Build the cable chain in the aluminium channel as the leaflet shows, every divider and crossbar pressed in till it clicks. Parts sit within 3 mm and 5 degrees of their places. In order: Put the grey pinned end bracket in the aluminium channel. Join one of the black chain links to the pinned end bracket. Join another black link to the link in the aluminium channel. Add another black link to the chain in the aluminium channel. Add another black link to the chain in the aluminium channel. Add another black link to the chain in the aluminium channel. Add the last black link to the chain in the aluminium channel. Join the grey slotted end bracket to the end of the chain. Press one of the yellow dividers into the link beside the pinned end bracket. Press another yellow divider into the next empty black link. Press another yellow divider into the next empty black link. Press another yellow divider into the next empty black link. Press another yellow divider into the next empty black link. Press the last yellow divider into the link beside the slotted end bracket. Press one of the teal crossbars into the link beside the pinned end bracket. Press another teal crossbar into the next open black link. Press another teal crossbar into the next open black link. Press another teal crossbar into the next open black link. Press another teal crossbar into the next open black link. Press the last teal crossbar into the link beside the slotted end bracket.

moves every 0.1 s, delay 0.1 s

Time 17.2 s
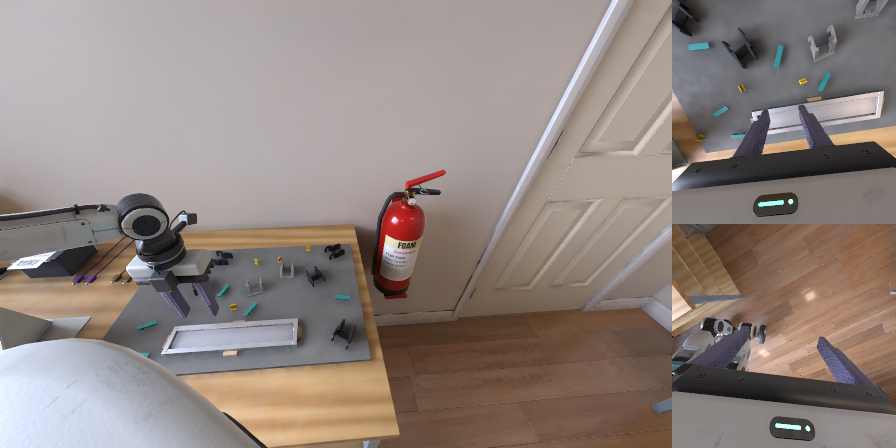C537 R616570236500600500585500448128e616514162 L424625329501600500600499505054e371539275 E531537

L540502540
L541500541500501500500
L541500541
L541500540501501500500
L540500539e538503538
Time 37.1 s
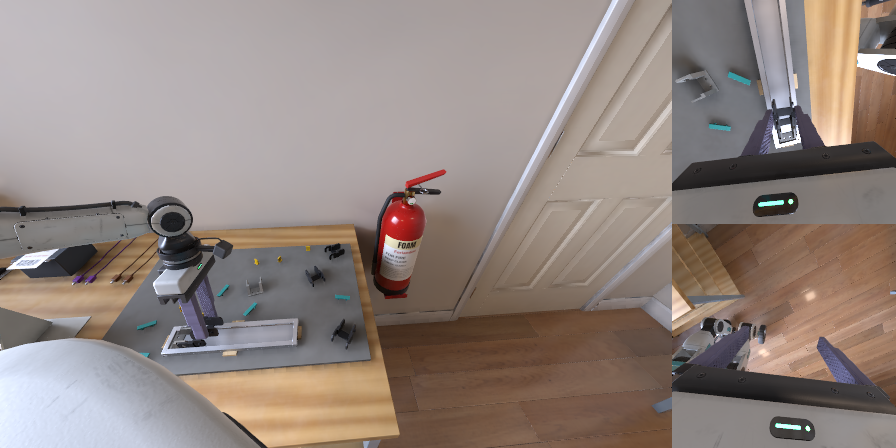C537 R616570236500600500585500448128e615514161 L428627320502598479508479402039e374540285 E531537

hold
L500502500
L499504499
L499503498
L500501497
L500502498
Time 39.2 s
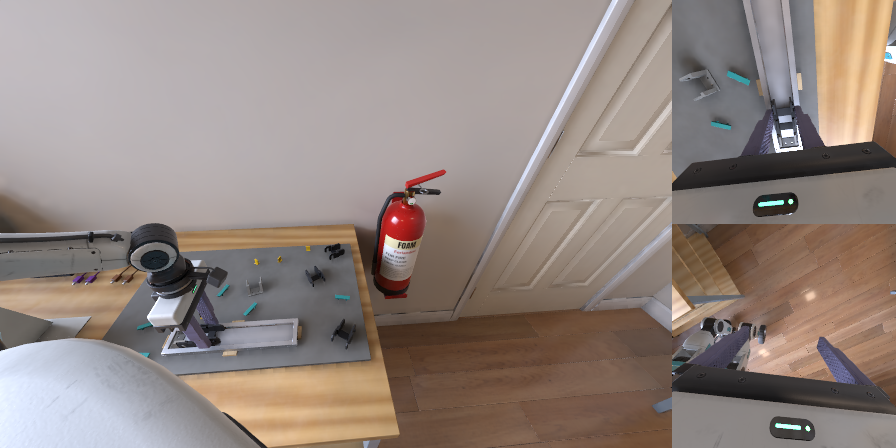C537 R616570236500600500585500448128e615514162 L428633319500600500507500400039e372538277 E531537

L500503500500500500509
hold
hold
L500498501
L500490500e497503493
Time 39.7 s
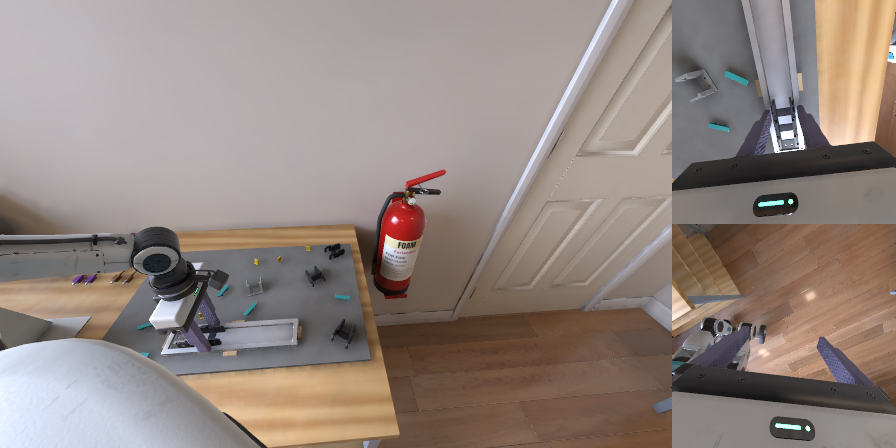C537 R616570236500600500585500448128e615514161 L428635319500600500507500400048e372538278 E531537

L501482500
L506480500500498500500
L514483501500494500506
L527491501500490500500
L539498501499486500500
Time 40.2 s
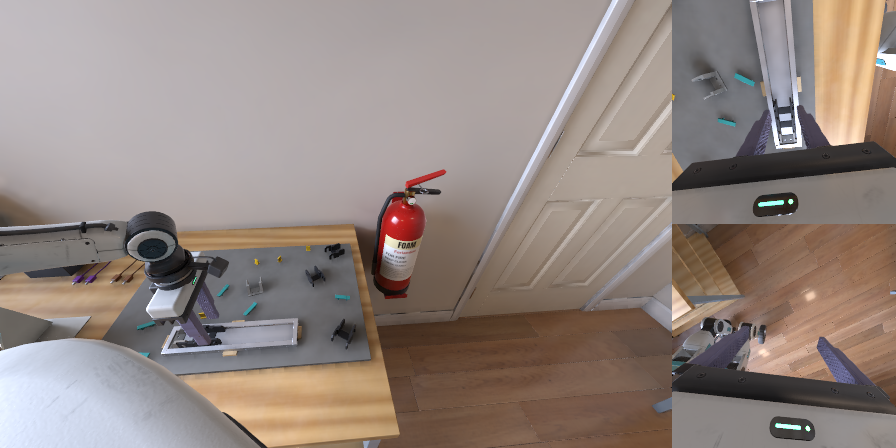C537 R616570236500600500585500448128e615514162 L430627319500600500510500400048e372539277 E531537

L550500502499482500500
L556500502500479500500
L558500502500478500500
L558500502500478500500e545506553
L558500502500478499500e551504547
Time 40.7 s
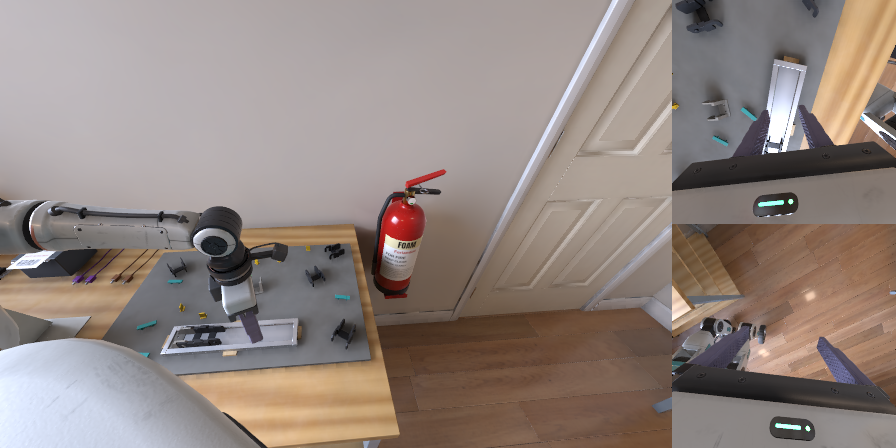C537 R616570236500600500585500448128e615514162 L455626320500600500541500409054e387543304 E531537

L558500502500478499500
L558500502500478499500
L557500502500479499500
L552500502500481499500
L544501501500483499500
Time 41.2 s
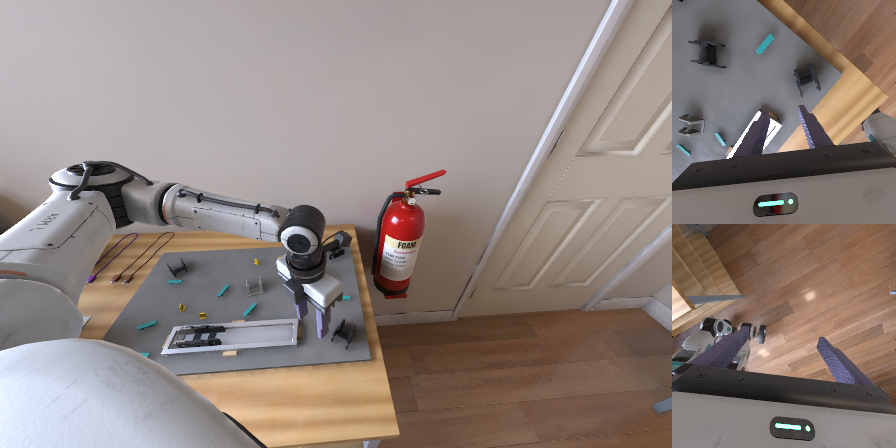C537 R616570236500600500585500448128e615514162 L487626321499600500574500433054e417546326 E531537

L531505501500488499500
L519508500500493499500
L509506500
hold
hold
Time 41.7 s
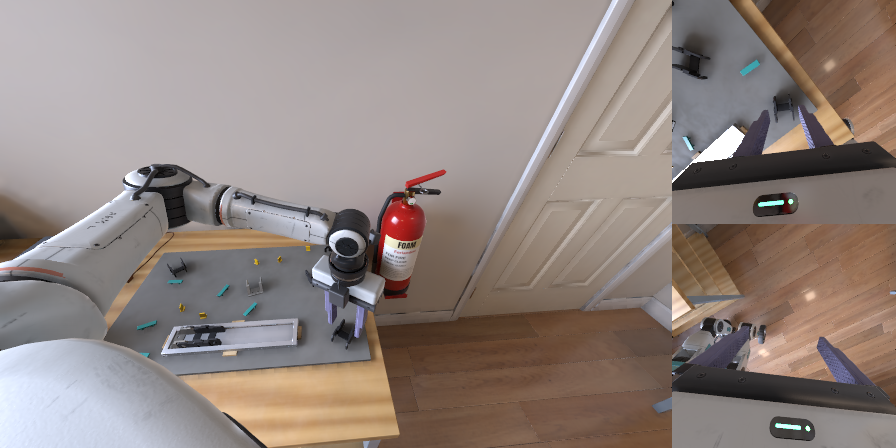C537 R616570236500600500585500448128e615514161 L505628321500600499588500452054e432549330 E531537

hold
hold
L499507500
L498513499501501500500e501501500
L499513499e502502500
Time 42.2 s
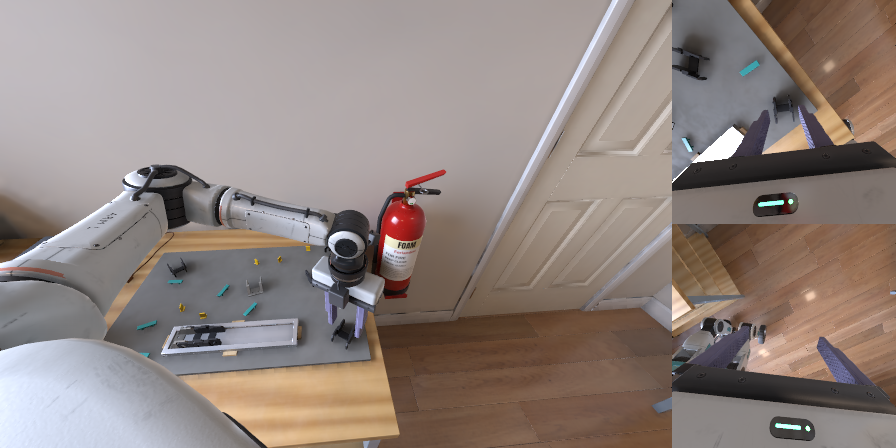C537 R616570236500600500585500448128e615514162 L505629321500600500588499452054e431550330 E531537

L500510500
L500509500
L500507500
L500504500
L500502500500500500460
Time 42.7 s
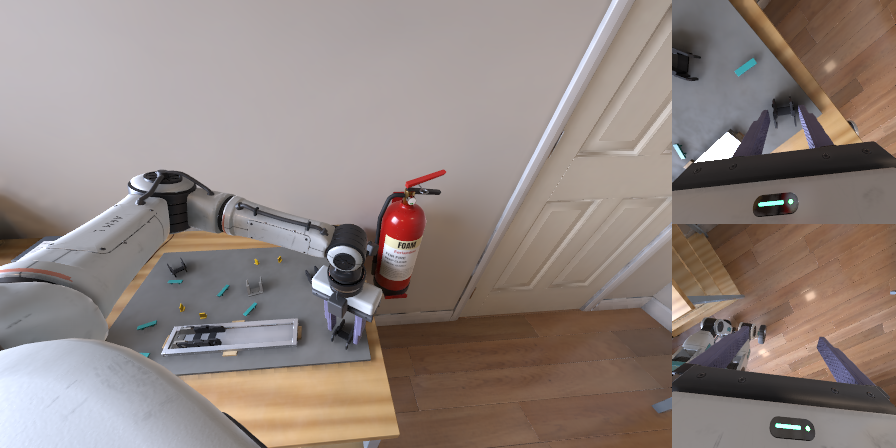C537 R616570236500600500585500448128e615514161 L505635321500600500587500451054e432552330 E531537

L500501500500500500460
L500500500500500500460
L500500500
hold
L500500500500500500490
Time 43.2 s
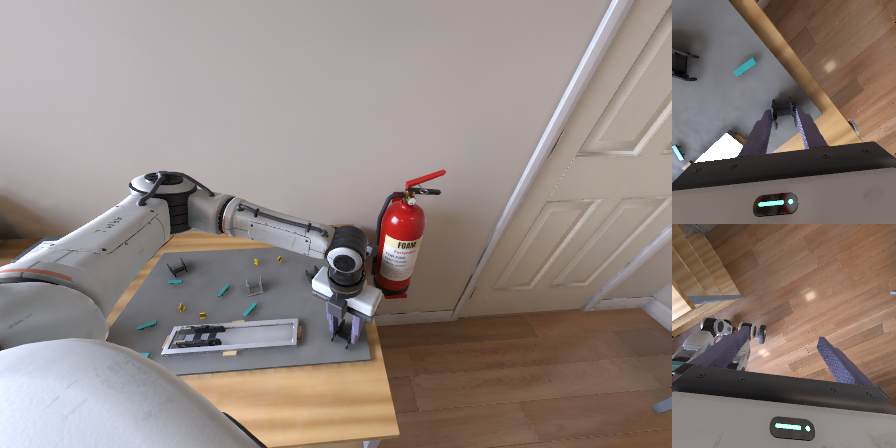C537 R616570236500600500585500448128e615514162 L505636321500600500587500451040e432552330 E531537

L500499500500500500490
L500492500500500500490
L499483500
L494478500499503500500
L486477500499506499500
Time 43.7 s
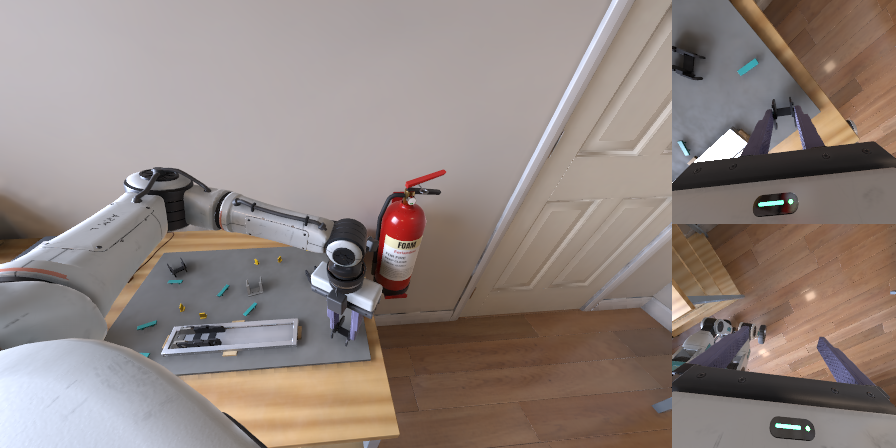C537 R616570236500600500585500448128e615514162 L504631321500600500587500451039e431551330 E531537

L472482500498512498500
L459488500498518497500
L448495500497521497500
L441499500496524497500
L439500499495526498500
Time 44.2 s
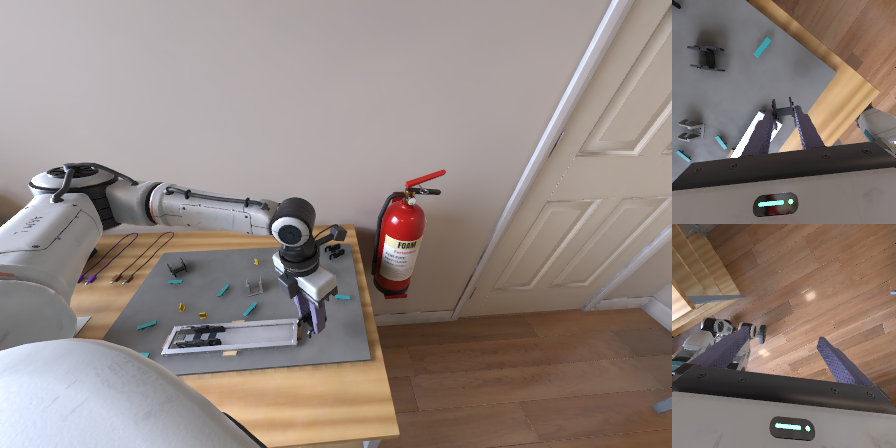C537 R616570236500600500585500448128e615514161 L484624321505600496568493427039e409546323 E531537

L439500499495526498500
L438500499495526498500
L439500499495525499500
L444501499496523500500
L452503499496520500500
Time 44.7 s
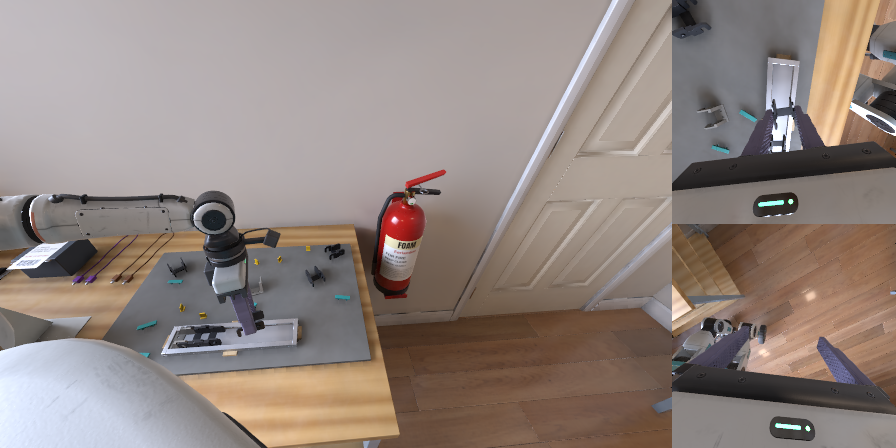C537 R616570236500600500585500448128e615514161 L450624321505599484526483405039e383542300 E531537

L466507499497515500500
L480510500499509500500
L491507501500504501500
L497503501
hold
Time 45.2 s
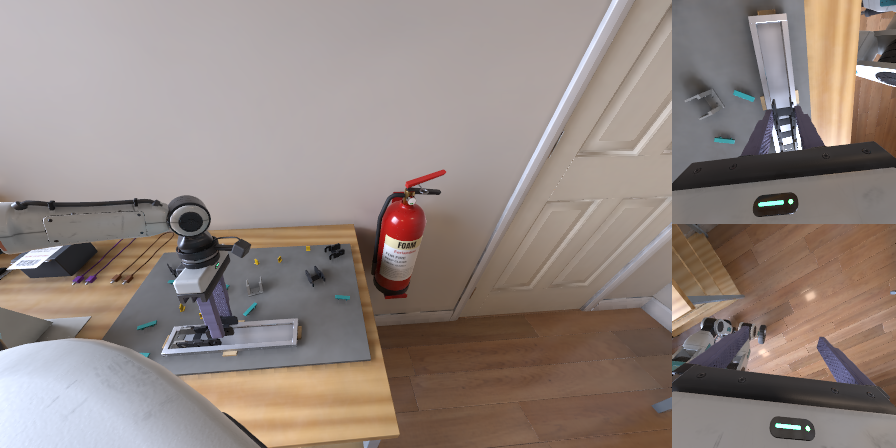C537 R616570236500600500585500448128e615514161 L437627320502598479508479402039e378540291 E531537

hold
L500501500
L500503500
L500503499
L500502497
L499502498
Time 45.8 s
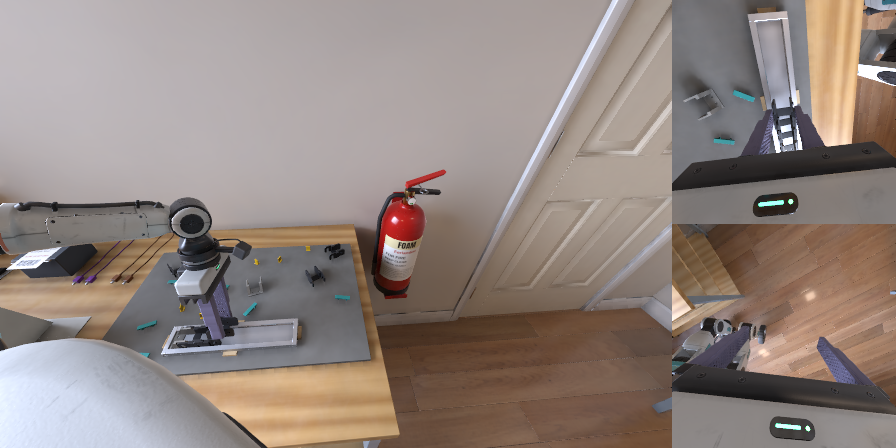C537 R616570236500600500585500448128e615514161 L437628320501598479508479402039e378540291 E531537

L499503499
L499504500
L499504500501500500500
L499505499506500500500
Re500500499 L499505499511500501500e493500485
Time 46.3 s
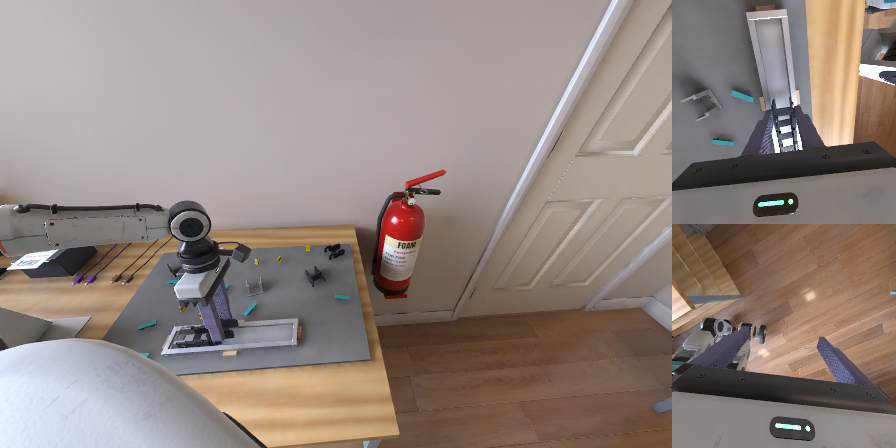C537 R616570236500600500585500448128e615514162 L436629320501598481508480402039e377540291 E531537

L500506499513500501500
L501508499511500501500
L500507499506500500500
hold
hold
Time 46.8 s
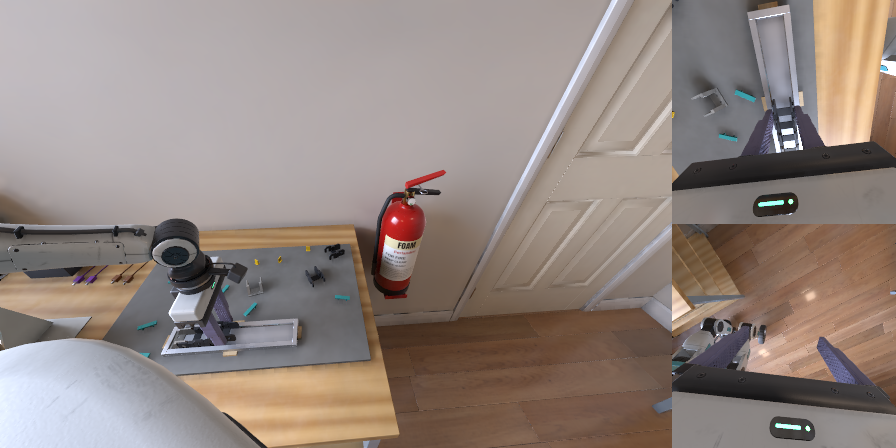C537 R616570236500600500585500448128e615514162 L436632319500600500508500400039e374540285 E531537

hold
L501503500
L500506500
L500506500
L500505500500500500510
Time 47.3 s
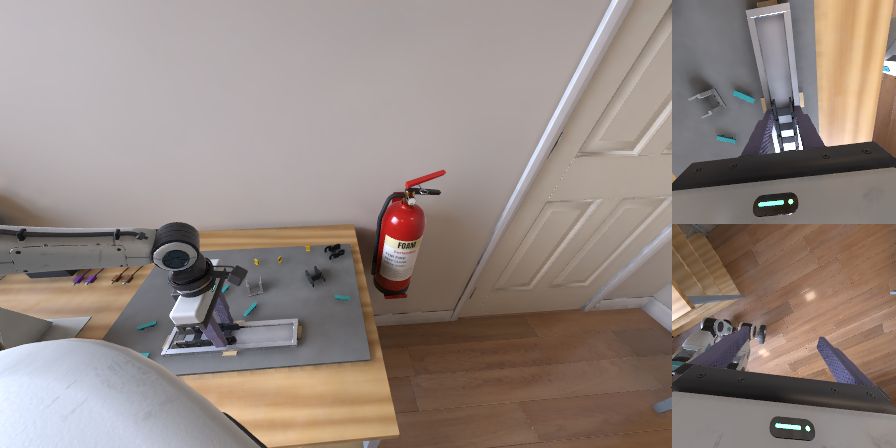C537 R616570236500600500585500448128e615514162 L437633319500600500508500400039e375540285 E531537

L500503500500500500509
hold
hold
L500498500
L500490500
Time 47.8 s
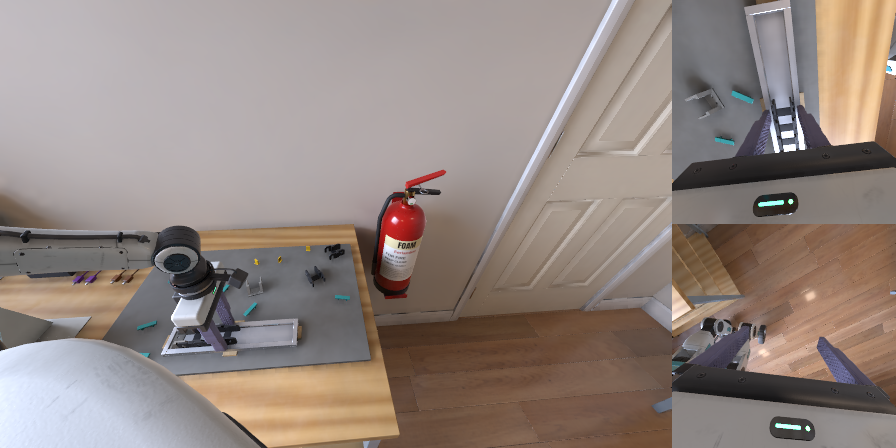C537 R616570236500600500585500448128e615514161 L436635319500600500508500400049e375540286 E531537

L500482501
L496480505500502500500
L490483510500505500506
L480491518500509500500
L471498527500513500500
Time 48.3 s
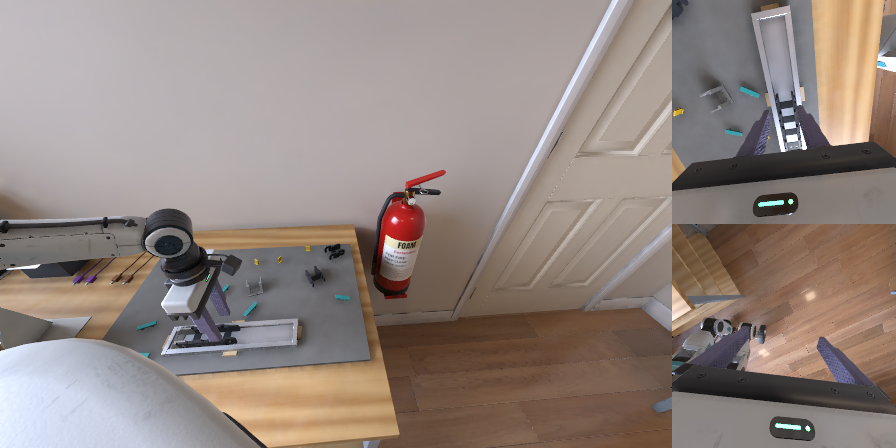C537 R616570236500600500585500448128e615514162 L434627322500600500504500400048e373539282 E531537

L464501534500516500500e498503496
L459500538500518501500
L458500539500520501500
L458500540501520500500
L458500541501520500500
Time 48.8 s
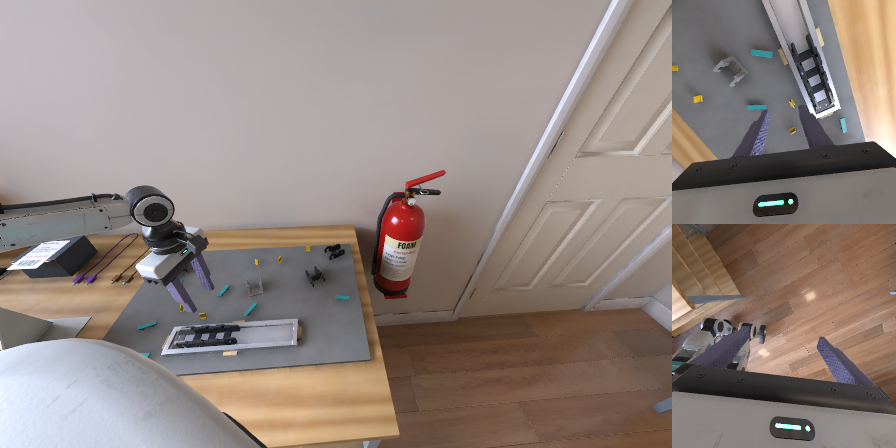C537 R616570236500600500585500448128e615514161 L417626338500600499477499403054e373539281 E531537

L458500540501520501500
L458500540501519501500
L458500539501519501500
L462501536501518501500
L468501531501515501500
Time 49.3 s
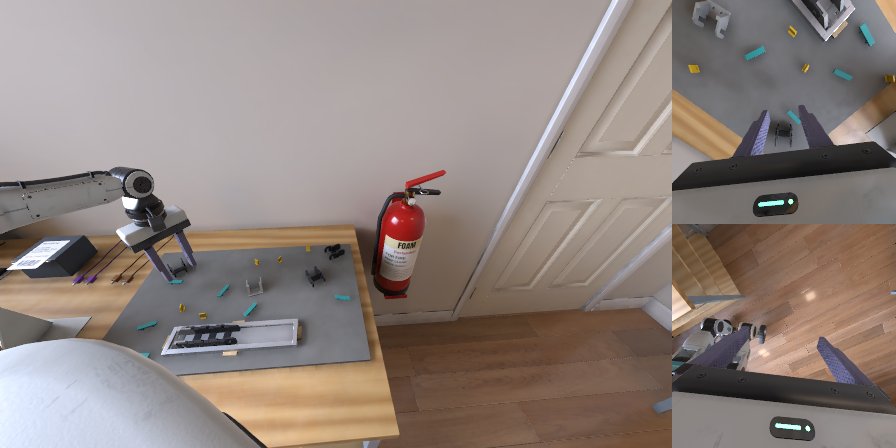C537 R616570236500600500585500448128e615514161 L391626362501600499440500420054e377540291 E531537

L478505522501511501500
L486509513501507501500
L493507506
hold
hold
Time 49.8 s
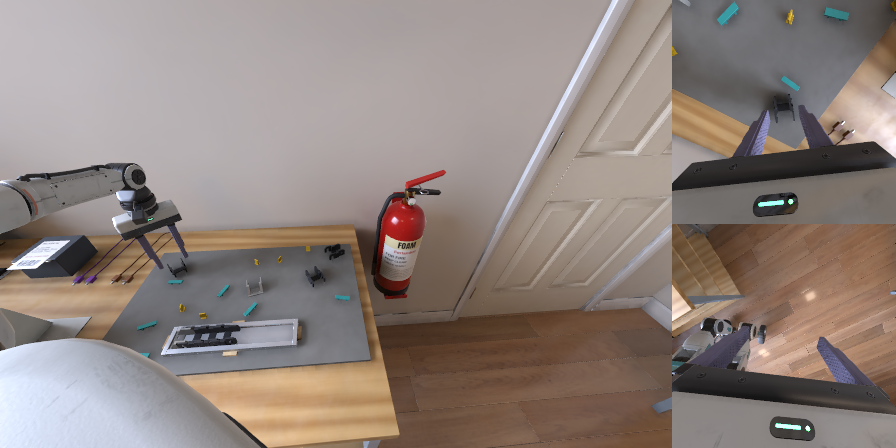C537 R616570236500600500585500448128e615514161 L380629372500600499427500432054e383542300 E531537

hold
L500506500
L501512500
L501514500
L500512500
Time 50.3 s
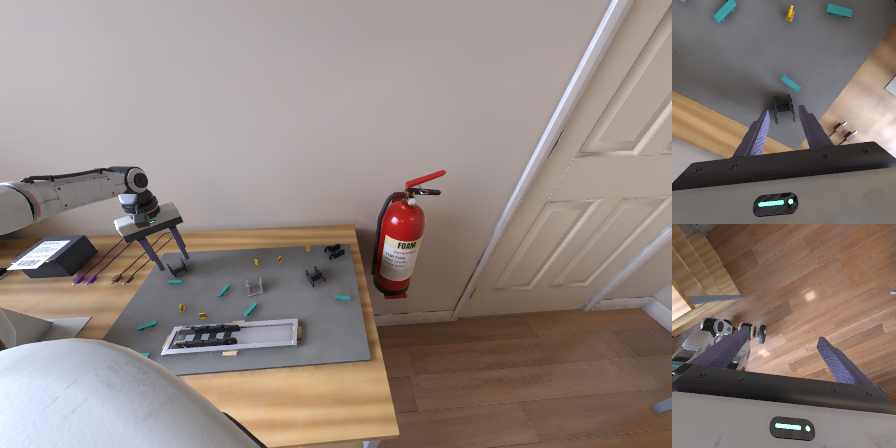C537 R616570236500600500585500448128e615514161 L380631372500600500427500432054e383543300 E531537

L500509500
L500506500
L500504500
L500502500500500500460
L500501500500500500460
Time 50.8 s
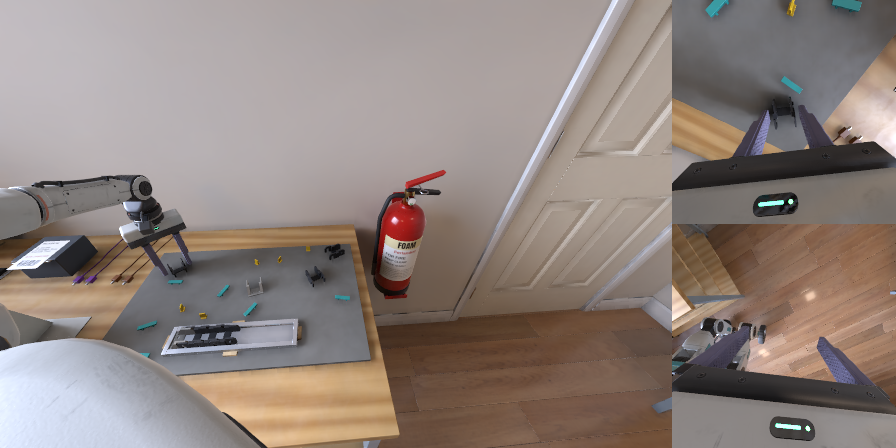C537 R616570236500600500585500448128e615514161 L380636372500600500427500432054e384544301 E531537

L500500500500500500460
hold
L501500500500501500490
L500500500500500500490
L500498500500500500490
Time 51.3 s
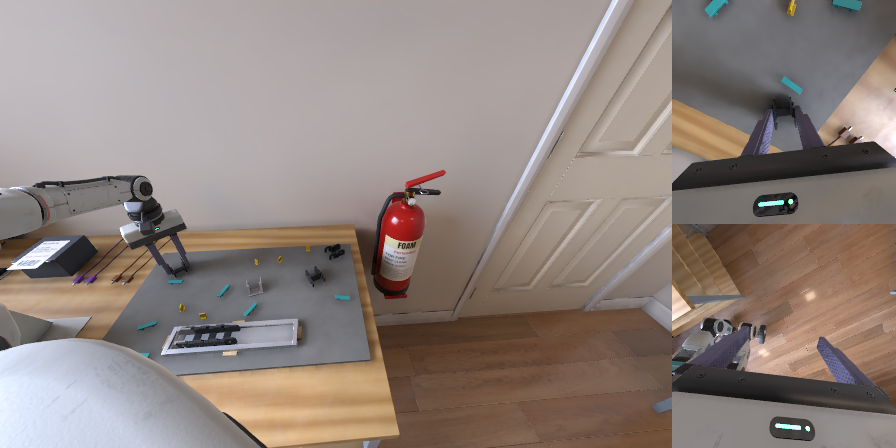C537 R616570236500600500585500448128e615514161 L380636372500600500427499432039e384544302 E531537

L500491500
L501484499
L505478496500498500500
L511477491500495500500
L522482482498491501500
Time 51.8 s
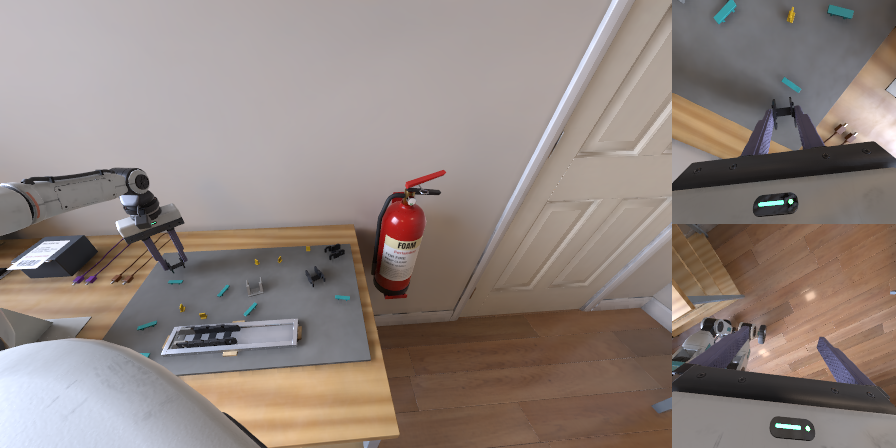C537 R616570236500600500585500448128e615514161 L381630371500600500428500431039e382542299 E531537

L532489474497487502500
L541495468496484502500e492499487
L546499463495481502500e494501490
L549500461495480502500e496500494
L549500461495480501500e499499498
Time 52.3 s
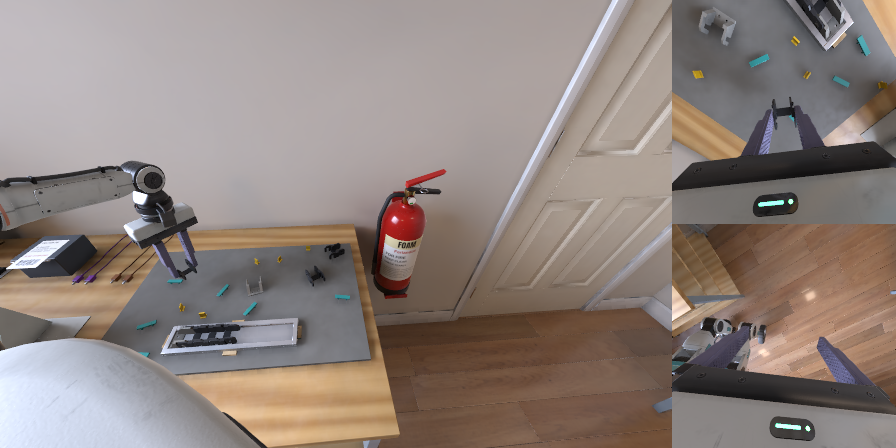C537 R616570236500600500585500448128e615514162 L400623357496600495448494415039e378540291 E531537

L549500460495481500500e501500502
L550501460494481500500e503501506
L550501460494480500500e505502510
L549501461494480500500e506502511
L545501465495483500500e507502512
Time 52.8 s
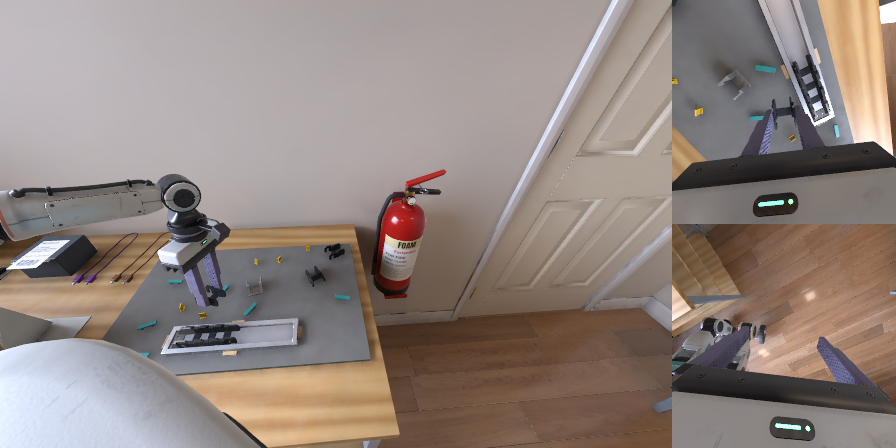C537 R616570236500600500585500448128e615514162 L427624335497599486483486403039e378540292 E531537

L539503470496485500500e508503512
L528507478497489499500
L517510487497494499500
L508507494498497499500
L502503499
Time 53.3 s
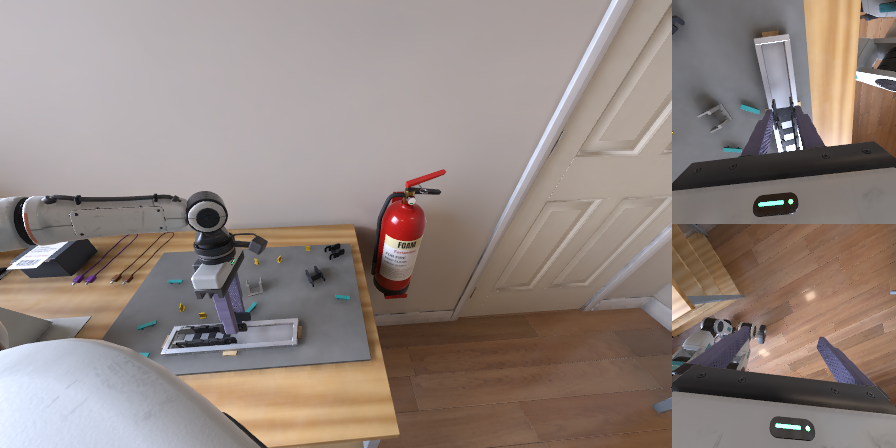C537 R616570236500600500585500448128e615514162 L445626321501598479506479402039e382542298 E531537

hold
hold
L500502500
L499504500
L499503498
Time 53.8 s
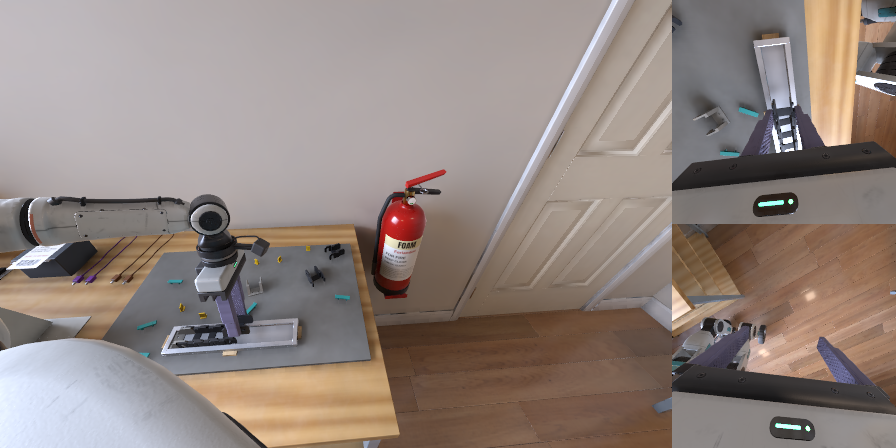C537 R616570236500600500585500448128e615514161 L445627321502598479507479403039e382542298 E531537

L500501497
L500502498
L499504500
L498504500500500500500
L499504500502500500500
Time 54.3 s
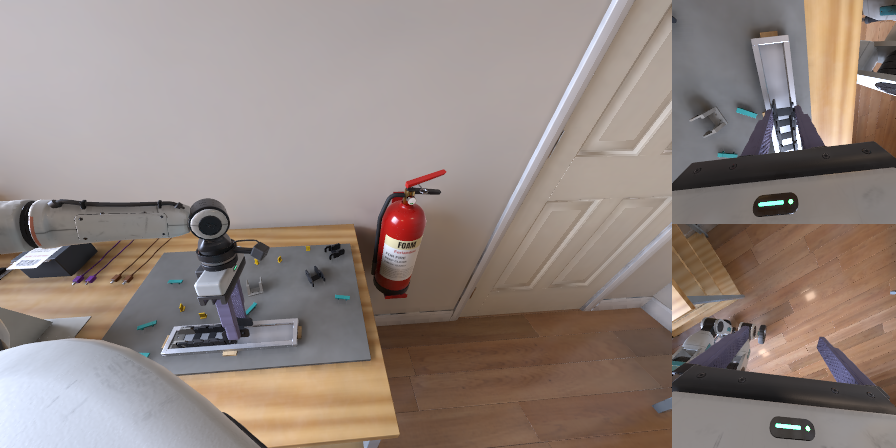C537 R616570236500600500585500448128e615514161 L445629320502598479507479402039e382542298 E531537

L499504499507500501500
L500504499512500501500
L500506500513500501500
L500508500511500501500
L500507500506500500500
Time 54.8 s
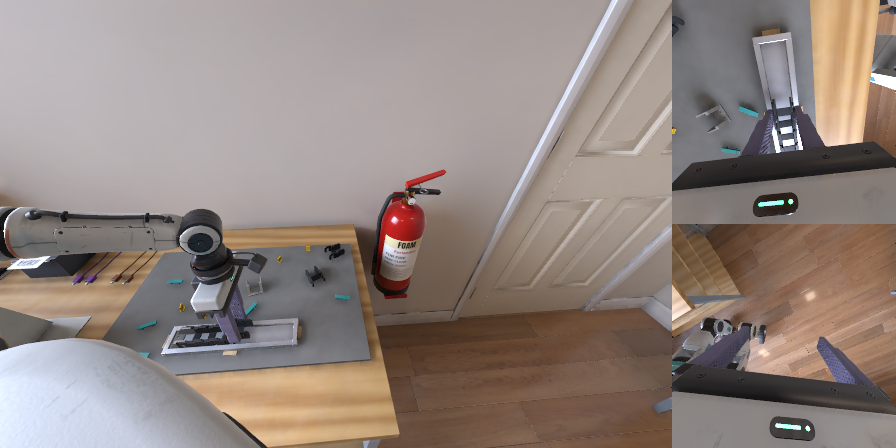C537 R616570236500600500585500448128e615514162 L445630320500600492508492401039e379541294 E531537

hold
L500501500
hold
hold
L500503500
